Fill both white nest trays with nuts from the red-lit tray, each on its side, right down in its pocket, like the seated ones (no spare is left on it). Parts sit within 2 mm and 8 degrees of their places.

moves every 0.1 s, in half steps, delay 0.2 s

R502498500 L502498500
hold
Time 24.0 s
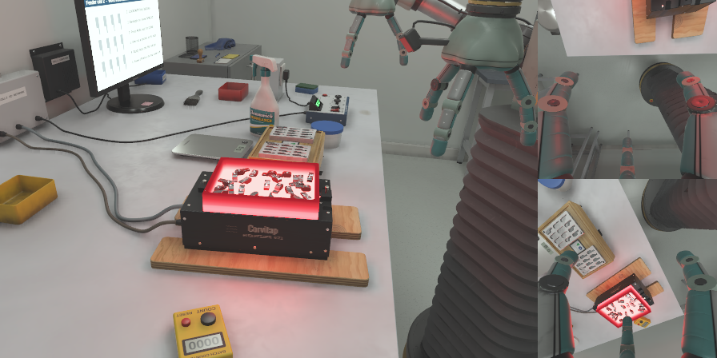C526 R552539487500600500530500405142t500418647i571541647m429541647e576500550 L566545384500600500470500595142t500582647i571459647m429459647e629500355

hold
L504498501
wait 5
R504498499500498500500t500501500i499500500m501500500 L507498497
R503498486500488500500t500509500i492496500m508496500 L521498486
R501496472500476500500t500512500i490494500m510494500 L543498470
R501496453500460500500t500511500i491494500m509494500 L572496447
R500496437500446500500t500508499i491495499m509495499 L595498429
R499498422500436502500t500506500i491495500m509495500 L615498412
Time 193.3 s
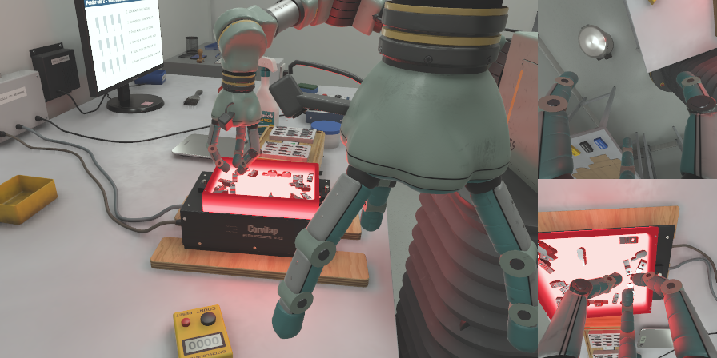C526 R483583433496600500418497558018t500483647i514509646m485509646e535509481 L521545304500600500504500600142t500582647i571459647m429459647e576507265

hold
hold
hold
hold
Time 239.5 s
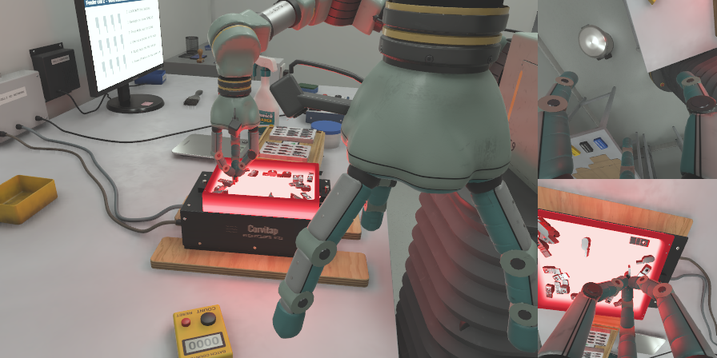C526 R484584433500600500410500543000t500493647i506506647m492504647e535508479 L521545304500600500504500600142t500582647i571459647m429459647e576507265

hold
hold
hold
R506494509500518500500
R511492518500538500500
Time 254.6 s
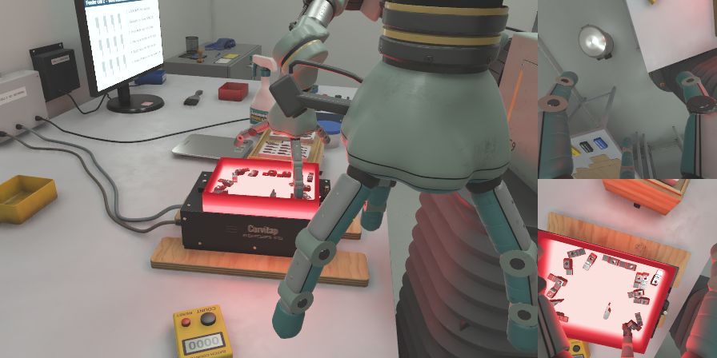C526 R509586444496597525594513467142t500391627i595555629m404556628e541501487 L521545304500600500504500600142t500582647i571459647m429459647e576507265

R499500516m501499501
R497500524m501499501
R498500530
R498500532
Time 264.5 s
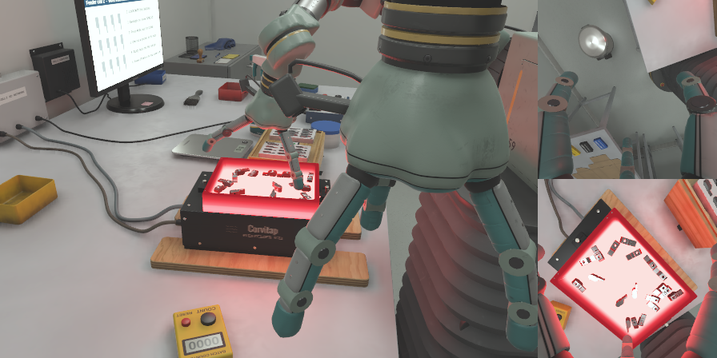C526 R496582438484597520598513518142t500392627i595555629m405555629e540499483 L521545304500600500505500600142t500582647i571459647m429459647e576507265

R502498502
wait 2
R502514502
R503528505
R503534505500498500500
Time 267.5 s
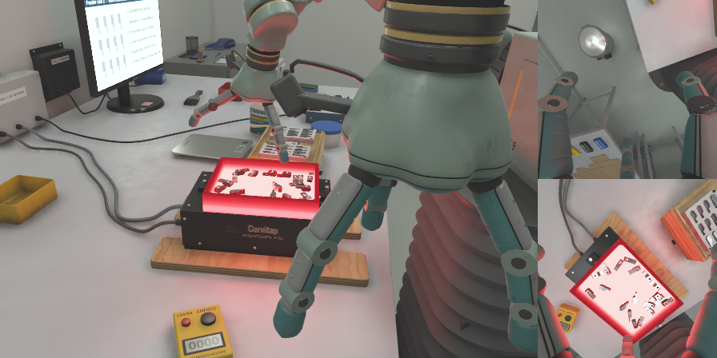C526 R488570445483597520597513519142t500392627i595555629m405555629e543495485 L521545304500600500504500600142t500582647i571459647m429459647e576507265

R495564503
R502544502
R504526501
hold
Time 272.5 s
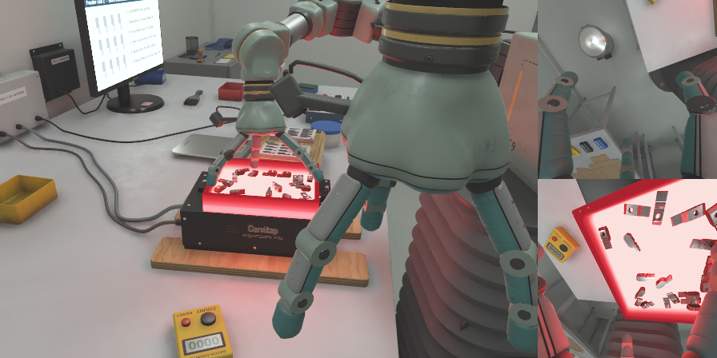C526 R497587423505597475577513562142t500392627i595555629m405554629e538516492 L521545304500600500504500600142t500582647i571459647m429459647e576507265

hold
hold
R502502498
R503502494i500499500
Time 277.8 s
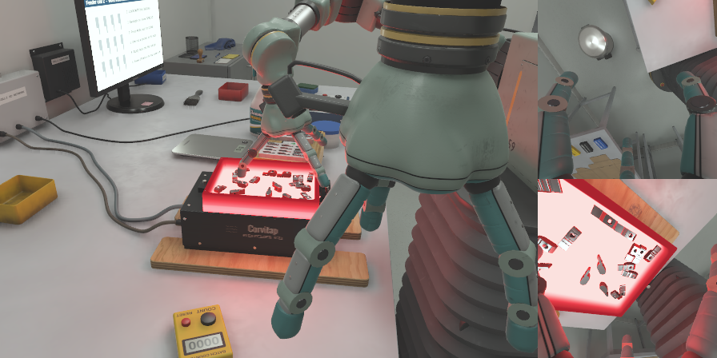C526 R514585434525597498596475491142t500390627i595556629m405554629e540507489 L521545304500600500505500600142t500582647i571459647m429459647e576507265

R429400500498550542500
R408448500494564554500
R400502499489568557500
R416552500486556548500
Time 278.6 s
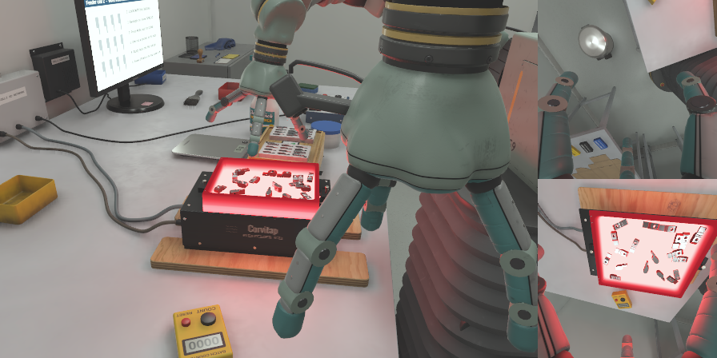C526 R491572433482598491584510446142t500391627i595556629m405554629e545501494 L521545304500600500504500600142t500582647i571459647m429459647e576507265

R500528502499502504500
hold
hold
hold
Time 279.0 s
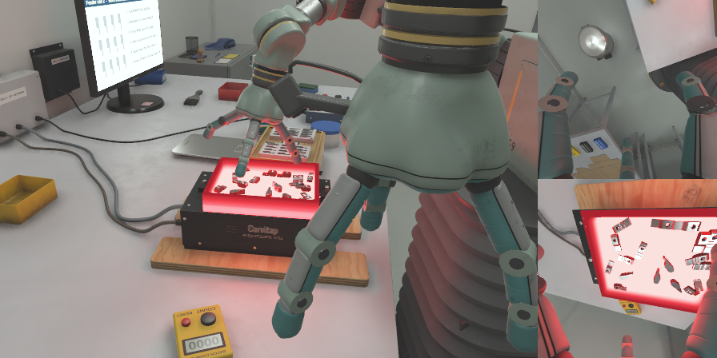C526 R489582433477597489580513441142t500391627i595556629m405554629e543507495 L521545304500600500505500600142t500582647i571459647m429459647e576507265

hold
R504514503
R504530503
R504536503e491518496
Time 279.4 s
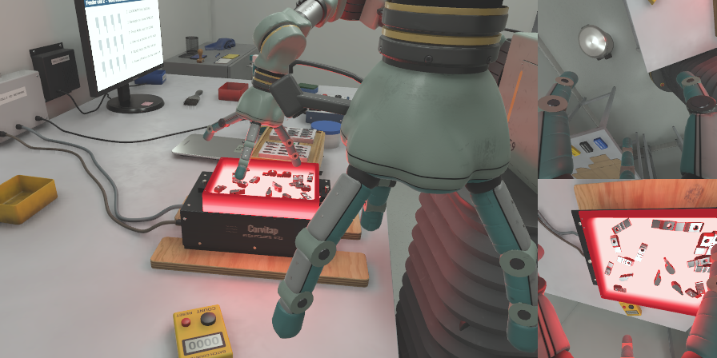C526 R489582433476597489580513442142t500391627i595556629m405554629e543507495 L521545304500600500504500600142t500582647i571459647m429459647e576507265

R502530502
R502518502
R502512502
hold
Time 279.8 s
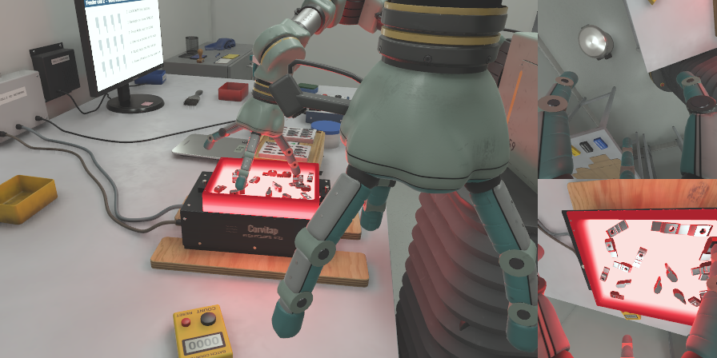C526 R489588433476597489580513442142t500391627i595556629m405554629e542509495 L521545304500600500504500600142t500582647i571459647m429459647e576507265

Ri500499500
R500502502
R496502499
R489500496
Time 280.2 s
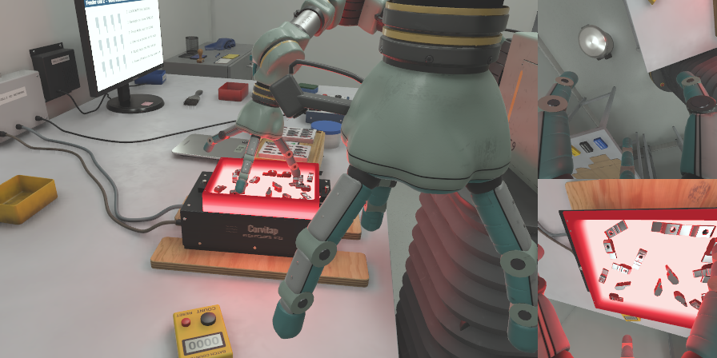C526 R489589433477597490580513442142t500391627i596556628m405554629e541510495 L521545304500600500504500600142t500582647i571459647m429459647e576507265

R480500490
R472500486i499499501
R468500486
hold
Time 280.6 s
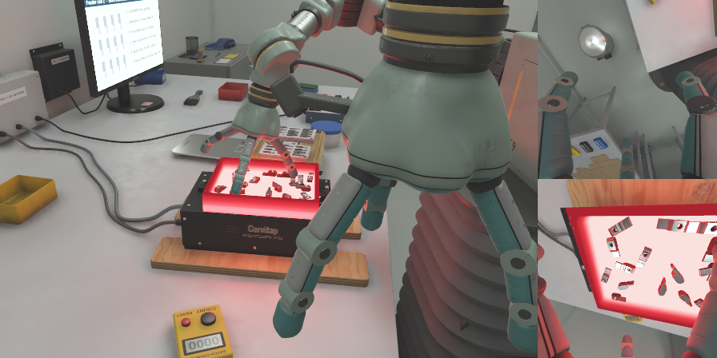C526 R487589432477597490580513442142t500391627i596555628m405554629e540510493 L521545304500600500504500600142t500582647i571459647m429459647e576507265

R487498495i498499501
R496490499
R500478502
R500460502
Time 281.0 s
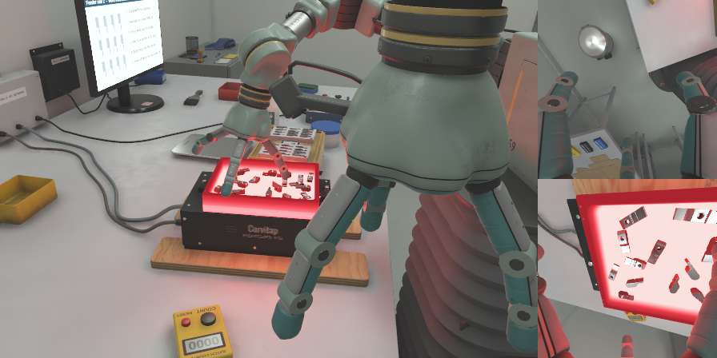C526 R483589431477597490580513442142t500391627i595555629m405554629e539511490 L521545304500600500504500600142t500582647i571459647m429459647e576507265

R500438502498504502500i502502498
R499406504500512500500
R494386509500524500500i503502498
R484400517500552500500
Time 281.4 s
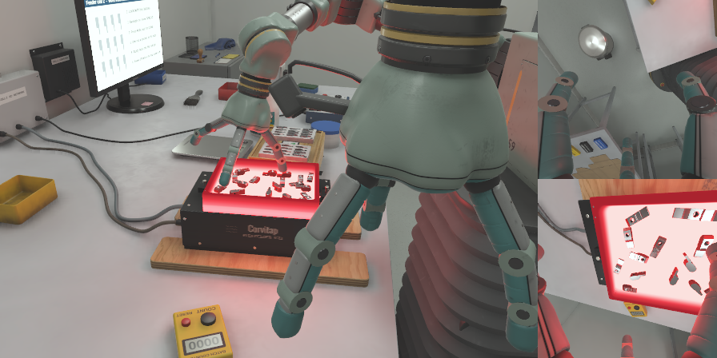C526 R483582431477597489579513441142t500391627i593554630m405554629e539509490 L521545304500600500505500600142t500582647i571459647m429459647e576507265

R475436524500576500500
R475502524500576500500
R480554520500560500500
R489576514500536500500e476538485
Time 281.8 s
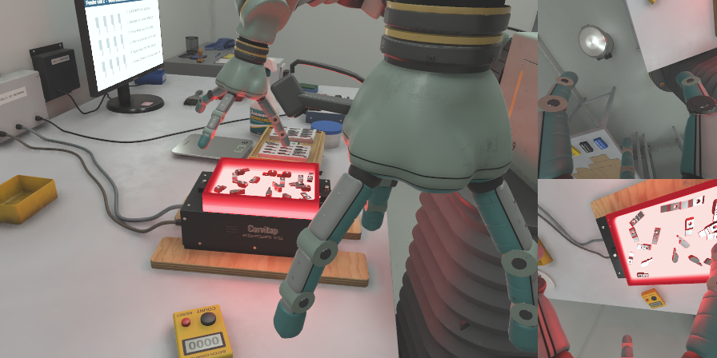C526 R480568433475597497559513420142t500391627i596555629m405554629e542500488 L521545304500600500504500600142t500582647i571459647m429459647e576507265

R496570507500518502500e482534490
R501548504
R504530501
hold
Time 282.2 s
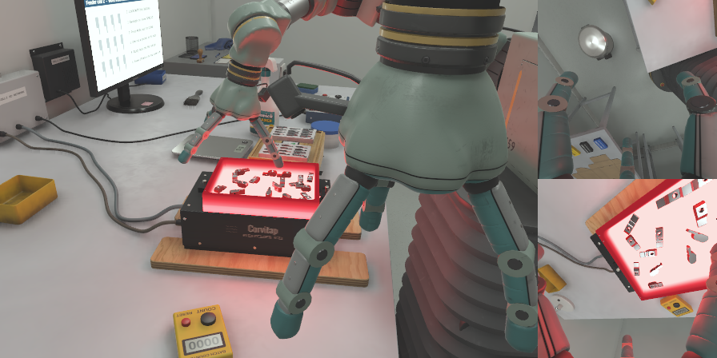C526 R477579436475597502541513410142t500391627i596555629m405554629e539504485 L521545304500600500504500600142t500582647i571459647m429459647e576507265

hold
hold
R502500502
hold
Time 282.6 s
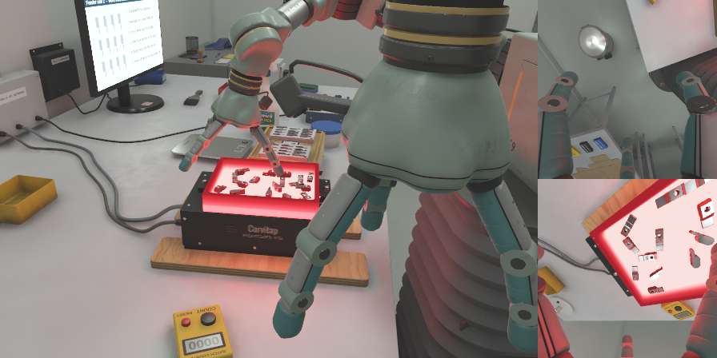C526 R477582435474597502540513409142t500391627i596555629m405554629e538506485 L521545304500600500504500600142t500582647i571459647m429459647e576507265

hold
R507498516500516500500
R514496533500536498500
R521496551500556498500
R525496560500568500500
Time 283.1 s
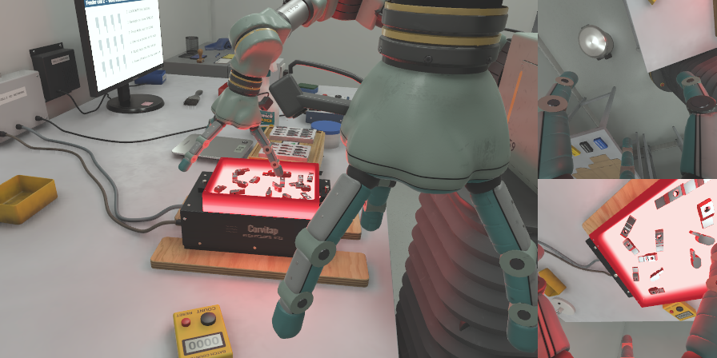C526 R478583436474597503537513408142t500391627i596555629m405554629e538506485 L521545304500600500504500600142t500582647i571459647m429459647e576507265

R523498558500564500500
R519498549500554502500
R514498533500536500500
R508498520500522500500
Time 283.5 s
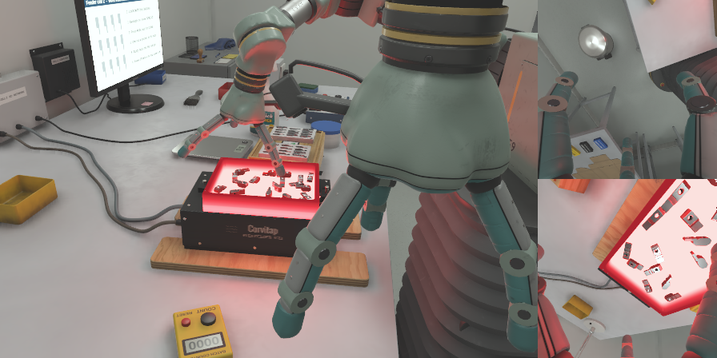C526 R481582445477597512503513401142t500391627i596555629m405554629e540504488 L521545304500600500504500600142t500582647i571459647m429459647e576507265

R506498511
hold
hold
hold
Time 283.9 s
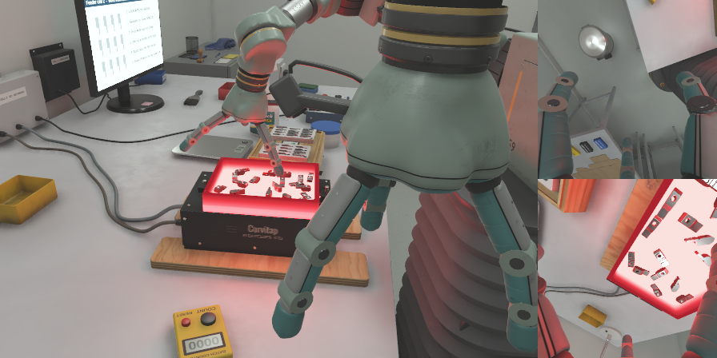C526 R482582449479597515490513401142t500391627i596555629m405554629e541504490 L521545304500600500505500600142t500582647i571459647m429459647e576507265

R501512504
R501526504
R501534504
R502530502
R502520502500502502500
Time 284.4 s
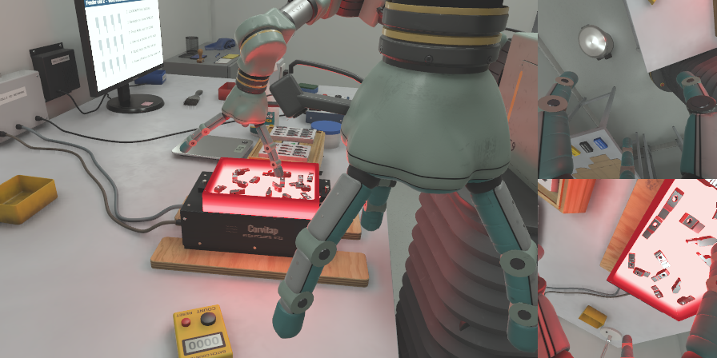C526 R482584449479597515490513401142t500391627i596555629m405554629e541505490 L521545304500600500504500600142t500582647i571459647m429459647e576507265

R504512503
hold
R504502503500500500500
R500502502
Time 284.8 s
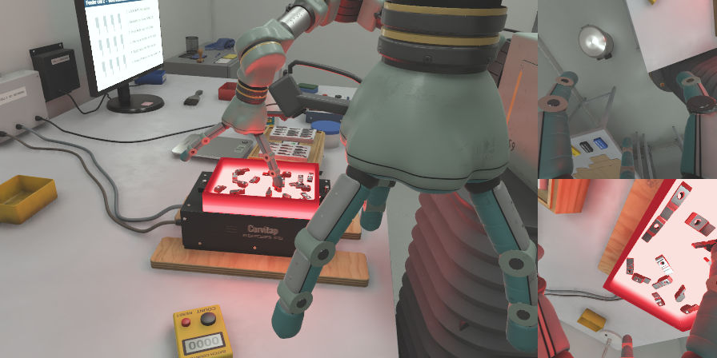C526 R482588449479597515489513401142t500391627i596555629m405554629e540508490 L521545304500600500504500600142t500582647i571459647m429459647e576507265

R497500506
R487500512i499499500
R478500518
R480500517
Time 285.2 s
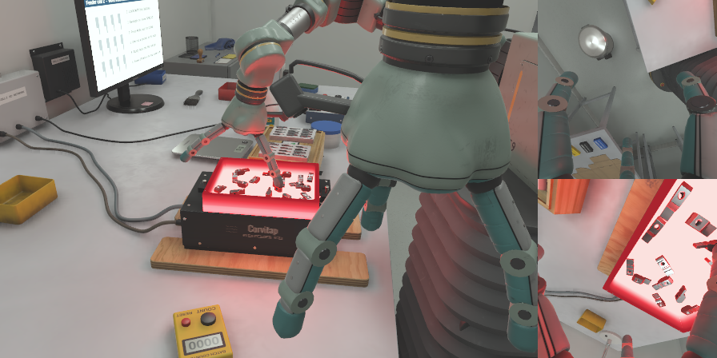C526 R482589449479597514489512401142t500391627i597556628m405554629e540508490 L521545304500600500504500600142t500582647i571459647m429459647e576507265

R487498512
R496490507
R499480504
R502462502
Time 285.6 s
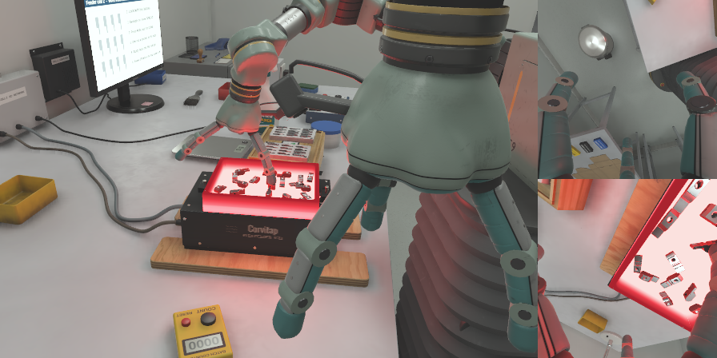C526 R479589451480597514489512401142t500391627i594554630m405554629e539509490 L521545304500600500504500600142t500582647i571459647m429459647e576507265

R502442500
R504416501
R504398501i503502498
R504400503
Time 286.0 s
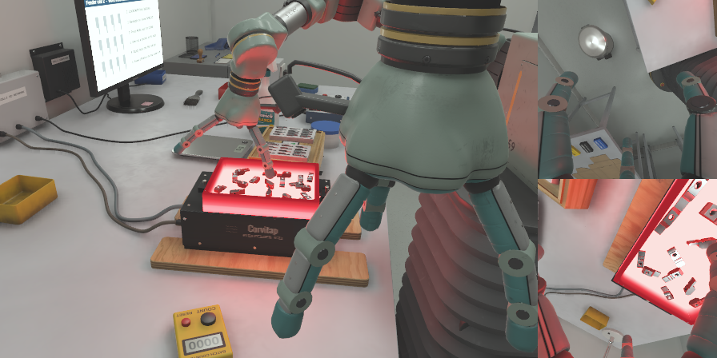C526 R479584452479597515489513401142t500391627i593553631m405554629e540506490 L521545304500600500505500600142t500582647i571459647m429459647e576507265

R502420500
R502478502
R502534502e489516496
R502564502
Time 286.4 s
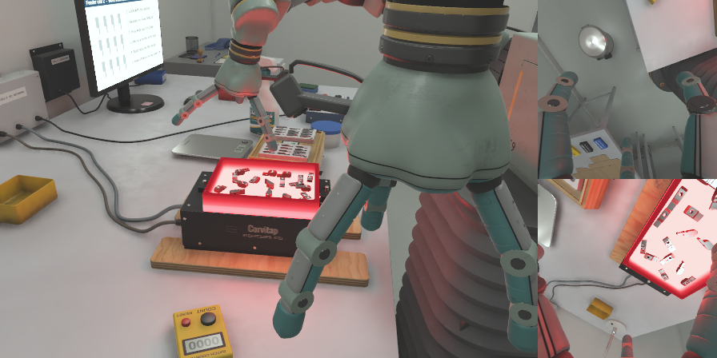C526 R479569452479597515489513401142t500391627i596555628m405554629e544498489 L521545304500600500504500600142t500582647i571459647m429459647e576507265

R502562502
R502542500
R504526503
hold
